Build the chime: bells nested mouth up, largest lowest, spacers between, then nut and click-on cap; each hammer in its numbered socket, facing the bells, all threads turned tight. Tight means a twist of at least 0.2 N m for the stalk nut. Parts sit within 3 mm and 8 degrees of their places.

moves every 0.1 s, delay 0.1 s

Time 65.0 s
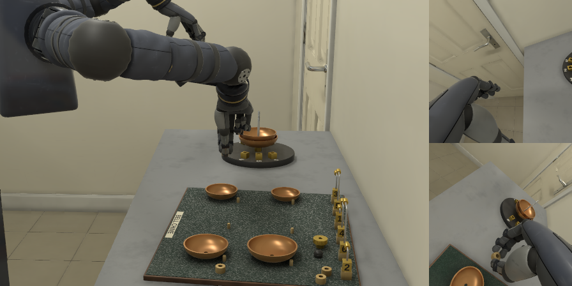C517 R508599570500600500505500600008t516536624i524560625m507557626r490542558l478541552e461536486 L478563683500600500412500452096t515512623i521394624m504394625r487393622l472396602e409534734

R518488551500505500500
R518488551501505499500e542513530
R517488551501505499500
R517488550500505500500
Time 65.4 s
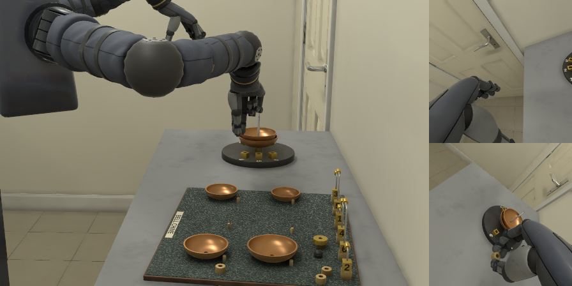C517 R515594592500600500512500599008t516536624i524560625m507557626r490542558l478541552e479544497 L478563683500600500412500452096t515512623i521394624m504394625r487393622l472396602e409534734

R517489550500504500500
R518489551500504499500
R517492550500504499500
R516495547500503500500
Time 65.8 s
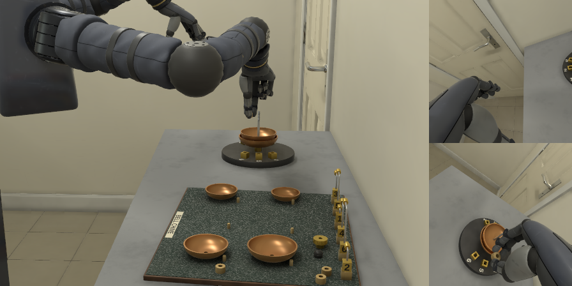C517 R522589614500600500518500598008t516536624i524560625m507557626r490542558l478541552e495547515 L478563683500600500412500452096t515512623i521394624m504394625r487393622l472396602e409534734

R513500537501502500500e517501533
R509504526
R504503512
R501501503500500499500
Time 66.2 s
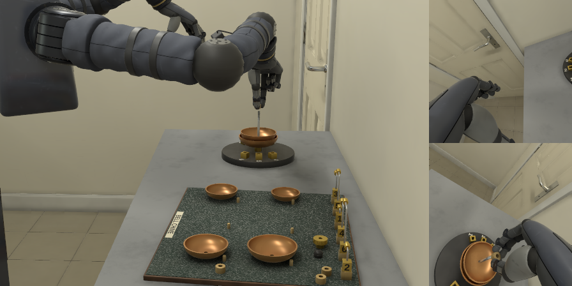C517 R528589630499600500521500598008t516536624i524560625m507557626r490542558l478541552e503548530 L478563683500600500412500452096t515512623i521394624m504394625r487393622l472396602e409534734

hold
R499500500
hold
R500503499
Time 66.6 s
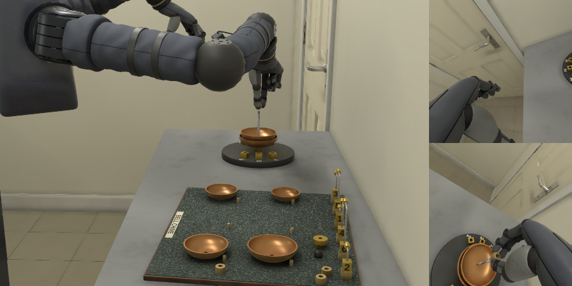C517 R528589631500600500521500598008t516536624i524560625m507557626r490542558l478541552e503549531 L478563683500600500412500453096t515512623i521394624m504394625r487393622l472396602e409534734

R500505498
R500506498
R500505499
R500504500
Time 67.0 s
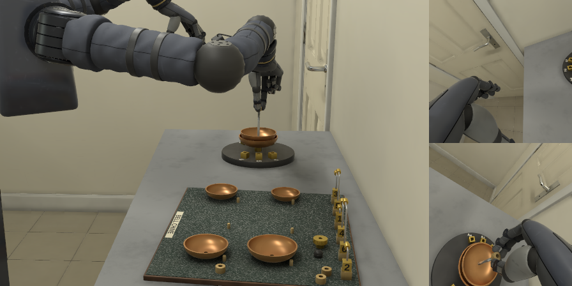C517 R528591631500600500521500598008t516536624i524560625m507557626r490542558l478541552e503549531 L478563683500600500412500452096t515512623i521394624m504394625r487393622l472396602e409534734

hold
hold
hold
R499508500
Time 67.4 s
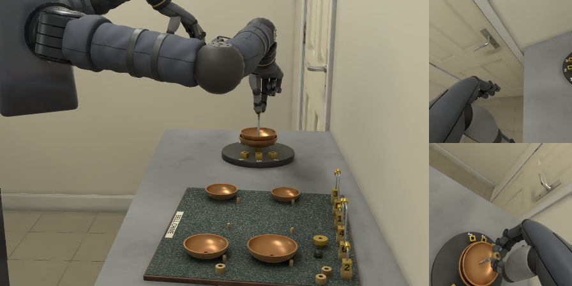C517 R528592631500600500521500598008t516536624i524560625m507557626r490542558l478541552e503550531 L478563683500600500412500452096t515512623i521394624m504394625r487393622l472396602e409534734

R499517500
R500523500
R500524500
R499525500
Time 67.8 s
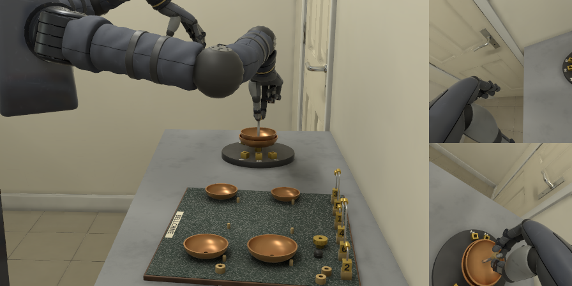C517 R528598631500600500521500598008t516536624i524560625m507557626r490542558l478541552e502552531 L478563683500600500412500452096t515512623i521394624m504394625r487393622l472396602e409534734

R499523500
R499518500
R499513500t500506498m499496497
R499507500
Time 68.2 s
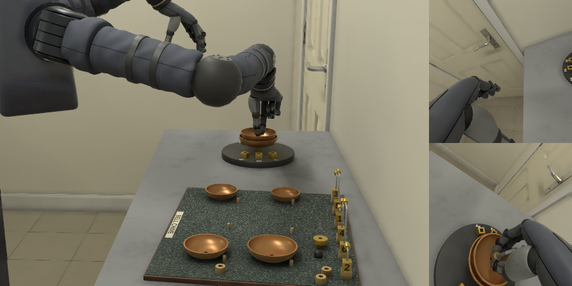C517 R528607631500600500521500598008t516536624i524560625m507557626r490542558l478541552e502556531 L478563683500600500412500452096t515512623i521394624m504394625r487393622l472396602e409534734

hold
hold
R500498500t500505499i499498499m500497499
Rt500502500i500499500m500499500
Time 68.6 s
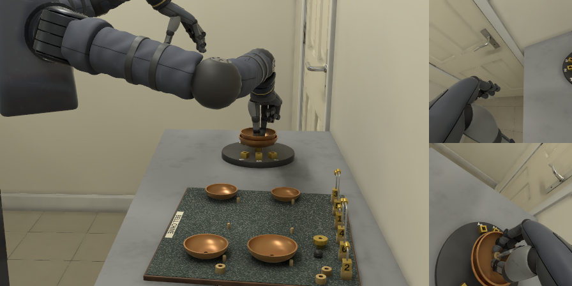C517 R528609631500600500521500598007t516536624i524559625m506557624r490542558l478541552e502557531 L478563683500600500412500452096t515512623i521394624m504394625r487393622l472396602e409534734

R500498500t500499500i500501500m500501500
R500496500t500498500i500502500m500502500
R500487500t500497500i500504500m500503500
R500477500t500496500i500505500m500504500e502488499
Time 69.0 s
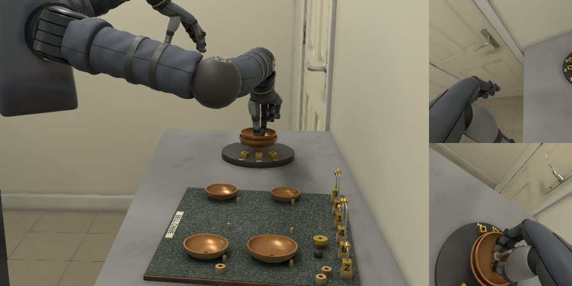C517 R528608631500600500521500598011t516534624i524560625m506559625r490542558l478541552e502556531 L478563683500600500412500452096t515512623i521394624m504394625r487393622l472396602e409534734

R500466500t500488500i500512500m500513500r500498503l501499502e503483499
R499458498t500481500i500519500m500518500r501497504l501498503
R496454493t500475500i500524500m500525500r500499506l500499505
R493456484t500474500i500525500m500526500r500500504
